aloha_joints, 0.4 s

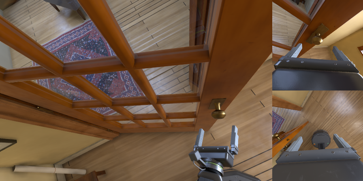R joints 54 -21 64 -8 -116 25, 584 41 1137, 0 0 -100, 0 -100 0, 110. L joints -37 8 117 20 -15 26, 349 309 991, 91 4 -41, 28 -79 55, 110. Torso joints 931. Camera 236 379 1723, 22 34 -92, 34 -91 -25
[-0.648, 0.143, 2.035, 0.341, -0.254, 0.458, 1.00, 0.939, -0.365, 1.112, -0.142, -2.016, 0.428, 1.00, 0.931]

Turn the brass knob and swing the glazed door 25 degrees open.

done
